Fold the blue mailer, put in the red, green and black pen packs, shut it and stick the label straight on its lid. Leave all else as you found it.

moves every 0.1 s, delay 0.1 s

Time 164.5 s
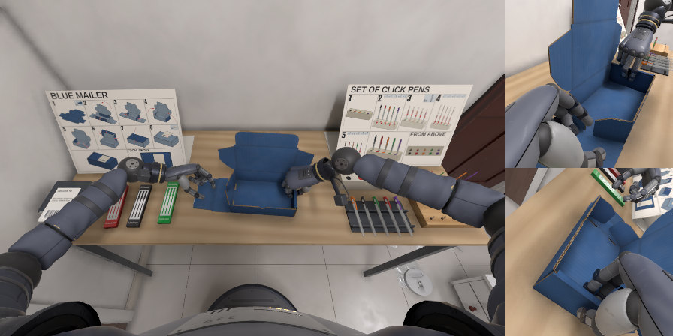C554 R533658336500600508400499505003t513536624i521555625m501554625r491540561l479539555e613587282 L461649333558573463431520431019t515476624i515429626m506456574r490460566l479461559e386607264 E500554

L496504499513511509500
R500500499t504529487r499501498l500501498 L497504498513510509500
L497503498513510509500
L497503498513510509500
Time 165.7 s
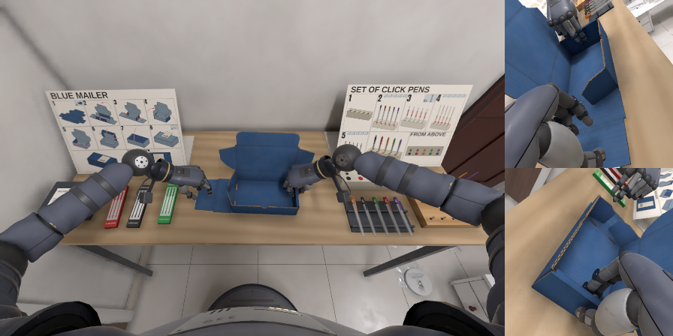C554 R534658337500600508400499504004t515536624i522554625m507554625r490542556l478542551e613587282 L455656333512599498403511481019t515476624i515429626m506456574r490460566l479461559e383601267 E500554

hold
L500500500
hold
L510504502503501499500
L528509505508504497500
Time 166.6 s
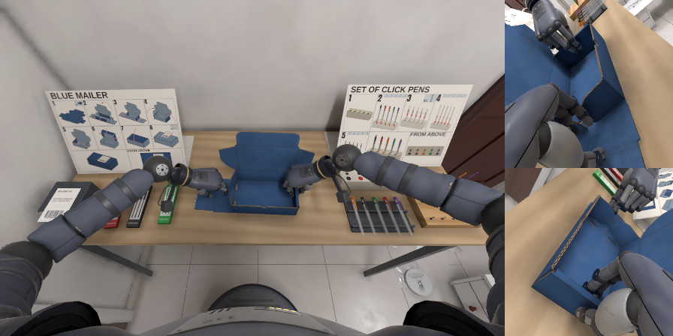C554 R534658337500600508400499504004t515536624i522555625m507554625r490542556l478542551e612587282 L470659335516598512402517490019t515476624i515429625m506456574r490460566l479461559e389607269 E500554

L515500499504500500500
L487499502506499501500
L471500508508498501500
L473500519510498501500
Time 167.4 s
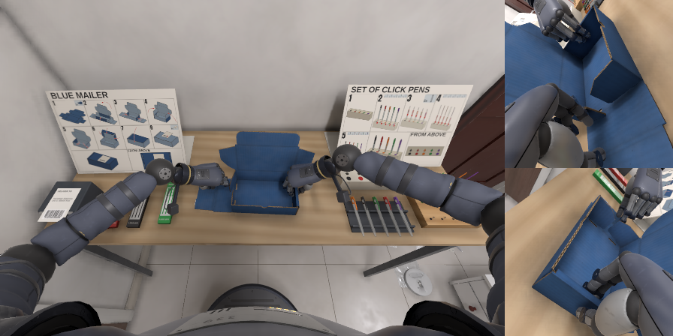C555 R534658337500600508400499504004t514536624i522555625m503554625r490542556l478542551e613587282 L470659344514594532402517491019t515476624i515429625m506456574r490460566l479461559e390608268 E500554

Rt504529487i499485493m504488493 L516499498499500500500
L484498496492501500500
L462495495487501500500
Ri497486494m499486492 L461492491484501501500
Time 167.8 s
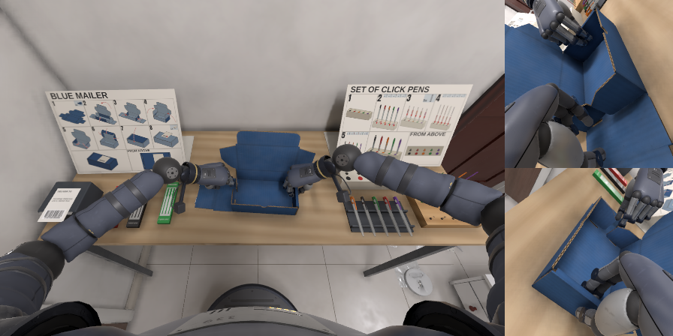C554 R534658337500600508400499504004t515536624i524554625m507554625r490543556l478542551e612587282 L471659344513595527402517490019t515476624i515429625m506456574r490460566l479461559e392609270 E500554

L466491488484501502500
L469490488484500502500
L476492491487500502500
L488496496493500501500
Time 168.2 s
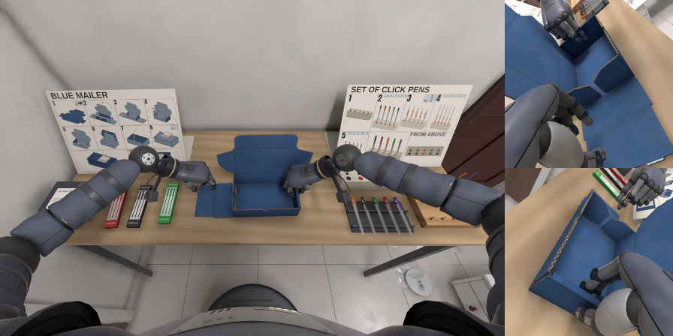C554 R534658337500600508400499504004t515536624i525554625m509554625r490543556l478542551e613587283 L457655338511599505402512487019t515476624i515429625m506456574r490460566l479461559e385603270 E500554

Ri496488495m496485492
hold
hold
Rt505530487m502486493 Lt500501500i500499500
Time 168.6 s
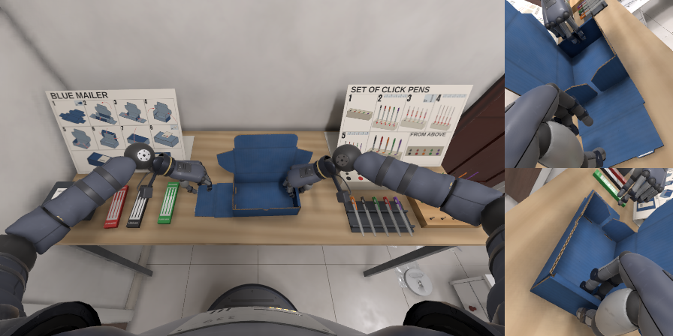C554 R534658337500600508400499504004t513536624i525553625m502555625r490543556l478542551e613587282 L455654337511599501401511487019t515476624i515429625m506456574r490460566l479461559e385601270 E500554

Lt500508502i499490502
Ri496487494 Lt500521502i499477501
Rt503529487m497485492 Lt500528500i500473499
Lt500527497i500476496
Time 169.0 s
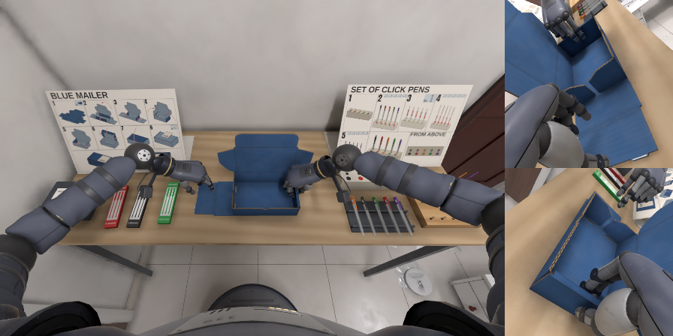C554 R534658337500600508400499504004t515536624i526554625m509555625r490543556l478542551e613587282 L455655337511599501401511487040t515490626i514413627m506456574r490460566l479461559e385601270 E500554

Li501486497
hold
Lt500503499
Rt506529487m502486492
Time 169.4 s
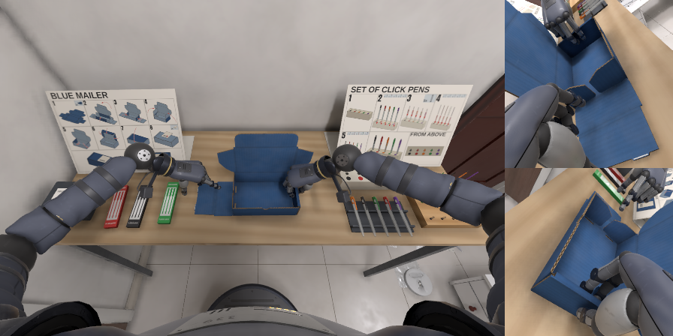C554 R534658337500600508400499504004t513536624i525554625m503555625r490543556l478542551e613587282 L455655337511599501401511487072t515512623i515394624m506456574r490460566l479461559e385601270 E500554

Rt503516495i497493497m502492496 L499502499t500488501i500508502
Rt499500500i500499500m500499500 L497506497500499499500t501484500i500511502
Rt500499500i500502500m499501500 L496509496500498498500t500485498i500512501
Rt500498500i501503500m499503500 L496509496500497498500t500489492i500512495
R500490501500499500500t500501500i500501500m500501500 L497509496501497497500t501488484i500510490
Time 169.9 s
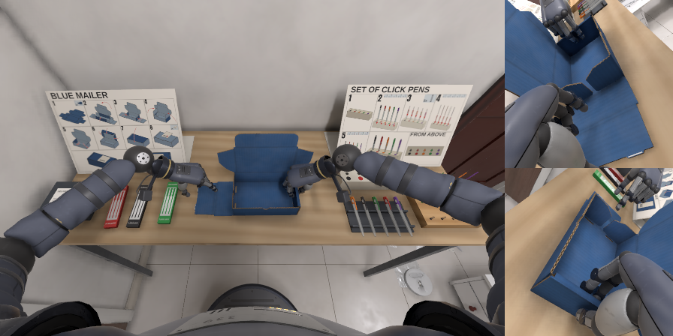C554 R534658337500600508400499504007t513533625i525555625m503556626r490543556l478542551e613587283 L454657336512599501402512486051t515497623i515405626m506456574r490460566l479461559e384602269 E500554

R501471502500498500500t500500499i500501500m500501500 L497509496501498497500t501490486i501513483
R491463500500497500500t501493499i500509500m500508500r500499502l500499502e503484508 L497510496500498498500t500494497i500505497
R474472495498498500500t502487499i500513500m501512500r500499504 L497509496500498498500t499492501i501512495m501500498r500499498l500500498e497500495
R462490491497499500500t502490500i499512500m502511500l501498506 L497509497501498497500t499500499i499501498m501500500r500499500l500501500
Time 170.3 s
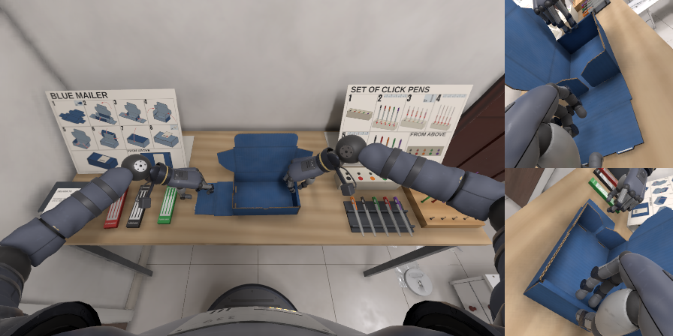C554 R533649337500600508400499501011t513532624i525558625m503559626r490542556l478542551e614583284 L453661335516599502403516482031t516484609i516421612m506456574r490460566l479461559e383603265 E500554

R462507492t501496501m503506500r500499507l501499503 L497508498t500494496i501508495m500500499r500500499l500500499
R472523494499500500500r500499505l501497504 L498507498500499498500t501487494i502511495m500500497r500500497l500500498
R488538497499500500500r500499505l501499503 L499506498t500503498i500497497m500500501r500500501l500500501
R498542498t500501500 L500505499t500506499r500500502
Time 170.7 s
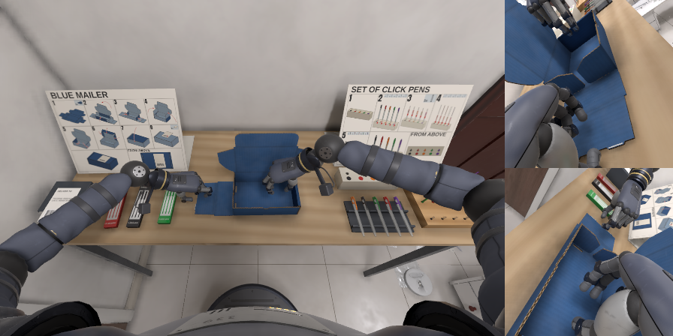C554 R519650334500600505400500500032t515523625i524570625m505570626r490541563l479540556e607587290 L452664334519598503404519480020t516477608i517430610m506456572r490460564l478461558e383604263 E500554

R501535500 L501503500501500499500t500510500r500500502
R500525500l500500501 L501504500r500500501
R500516500 L500504500
R500514499l500500501 L500504500500500499500
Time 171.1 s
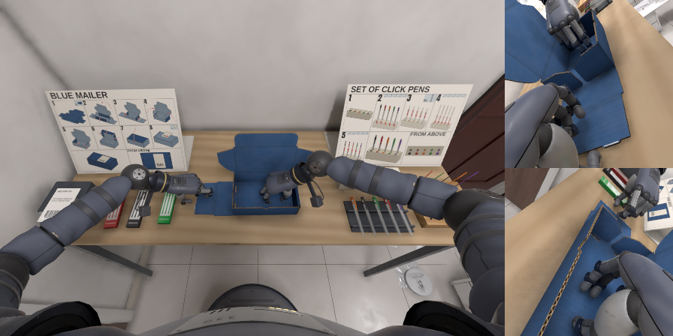C554 R517664334499600505400499500032t515523625i524570625m506570626r490540566l479539559e602593289 L452666334520598504404521480029t516483607i516422608m506456574r490460566l478461560e383605262 E500554

R501518499 L500505501
R502520499t499503500i499502501 L500506502500500499500
Rt499505500 L500506503
Rt500505499i500501500m501499499 L500505503
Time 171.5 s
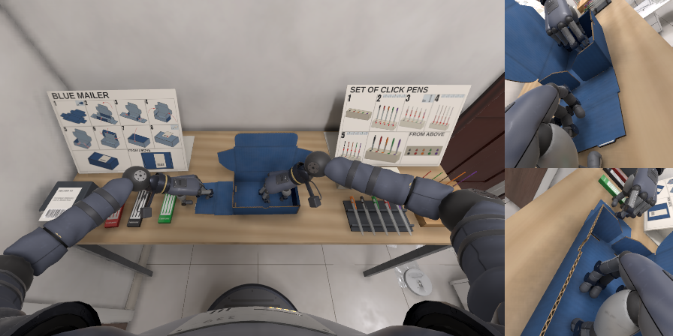C554 R517665335500600506400500501034t515520624i524568625m506570626r490540566l479539559e601594291 L452668334521598505404522480030t516484607i516422608m506456574r490460566l478461560e385606264 E500554

Rt501510499i500499500m500497499r500500498l500501498
Rt501511498i500498500m500496499r500500497l501500497
R503520499t501515498i499496500m500495499
Rt501516497i499495499r500500497l501500497
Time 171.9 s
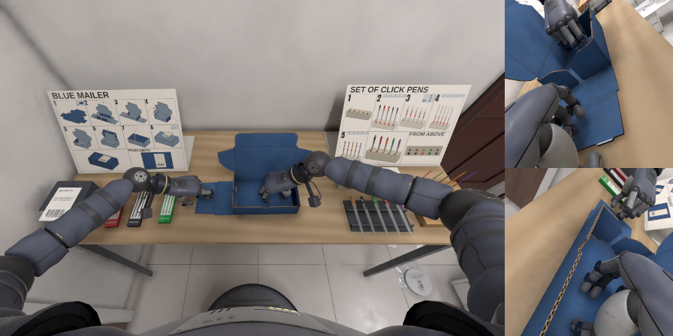C554 R517665335500600506400500501032t515520624i524568624m506567625r490540564l479539558e601594291 L452668334522598505404522480030t516484607i516422608m506456574r490460566l478461560e385606263 E500554

Ri499496500m500498499r500500497 L502503504
Rt501514498l500500498 L505503505
Rt501512498i499497500m500501500r500500497l500500498 L507503507499501499500
Rt501510499i500498500m500502501l500500498 L508503507499502499500
